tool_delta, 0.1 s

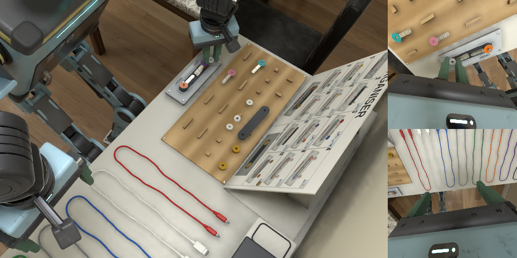R -189 541 141, 1 100 1, -53 1 -85, 110. L 63 752 604, 1 100 0, -97 1 -25, 15. Base. Camera 813, 2 89 46, 100 -2 0

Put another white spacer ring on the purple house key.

R500500500 L491510501499500503494 B500500500
